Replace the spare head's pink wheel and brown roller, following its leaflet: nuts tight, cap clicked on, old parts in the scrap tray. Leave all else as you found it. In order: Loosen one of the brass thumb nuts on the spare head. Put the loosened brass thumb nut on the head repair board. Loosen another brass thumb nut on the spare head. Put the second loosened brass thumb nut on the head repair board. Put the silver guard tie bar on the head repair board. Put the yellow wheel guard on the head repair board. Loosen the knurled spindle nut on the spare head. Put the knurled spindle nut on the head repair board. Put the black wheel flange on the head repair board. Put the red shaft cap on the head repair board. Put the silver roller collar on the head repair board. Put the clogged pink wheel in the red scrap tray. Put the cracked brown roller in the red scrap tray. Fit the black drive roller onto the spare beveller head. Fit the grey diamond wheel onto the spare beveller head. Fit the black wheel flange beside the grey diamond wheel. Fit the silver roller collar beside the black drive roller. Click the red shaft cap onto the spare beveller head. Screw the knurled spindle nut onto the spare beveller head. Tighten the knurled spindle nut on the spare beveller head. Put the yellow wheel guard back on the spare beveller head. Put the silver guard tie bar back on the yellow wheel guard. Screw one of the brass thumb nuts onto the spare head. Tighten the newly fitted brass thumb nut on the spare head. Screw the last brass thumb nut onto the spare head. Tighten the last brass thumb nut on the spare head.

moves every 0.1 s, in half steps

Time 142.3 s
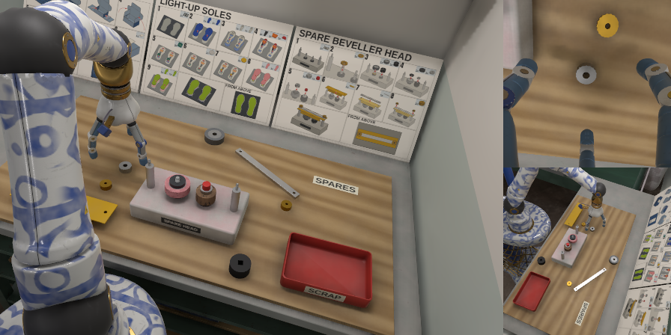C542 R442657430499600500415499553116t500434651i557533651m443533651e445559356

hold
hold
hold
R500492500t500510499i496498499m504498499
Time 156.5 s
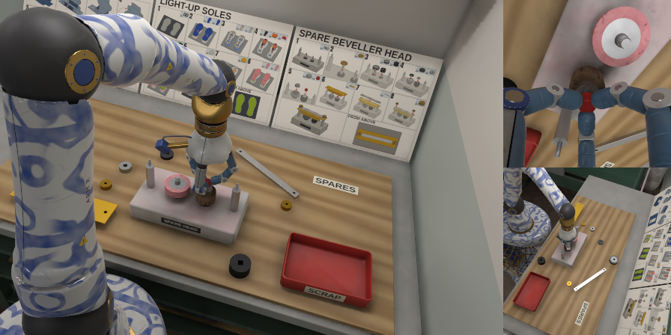C542 R495650400500600500522500598012t500486632i512507633m487507632e459550337

R500478500
hold
R501494498
hold
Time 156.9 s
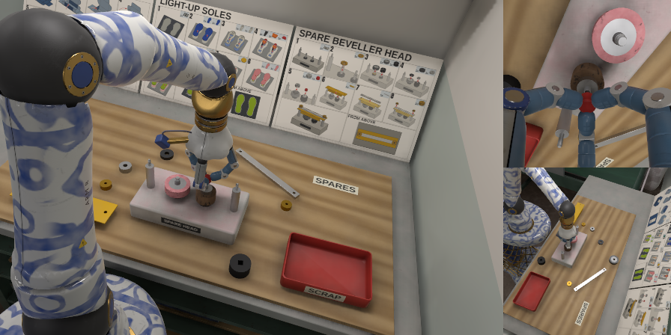C542 R495647400500600500522500598012t500486632i512507633m487507632e459550335

hold
R495502515
R491504535499500502500
R487514555
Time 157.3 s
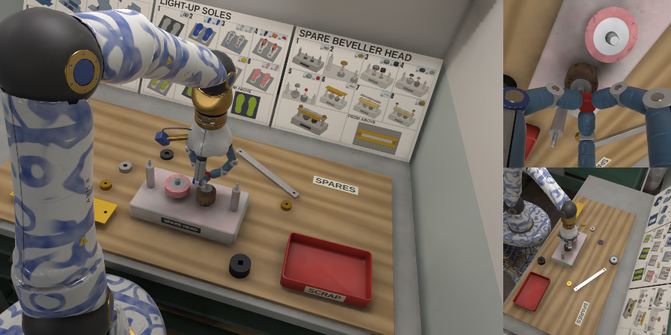C542 R494648403500600500522500598012t500486632i512507633m487507632e459551338

R485524566
R481534581t500515489i478488480m522489481
R477542591t500517487i475486476m524488478
R479548595t500519485i473485473m526487474e482550588
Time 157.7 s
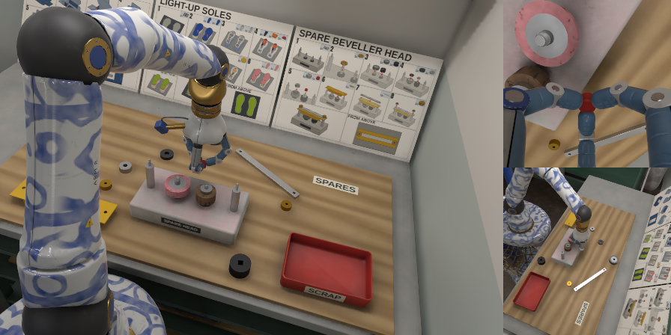C542 R490654419500600499522502598012t500486632i512507633m487507632e456558354

R480552594t500519483i473485470m527486472
R479556585i473484471
R483558572
R489554549
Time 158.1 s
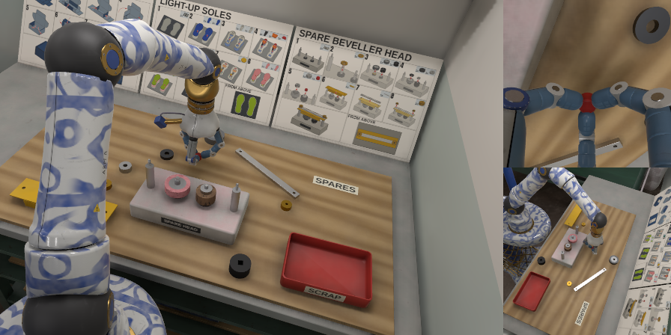C542 R486666437499600498522502598012t500486632i512507633m488507632e454569371

R495548530
R498538514
R499526504
R500514500t500516487i475486476m524488477
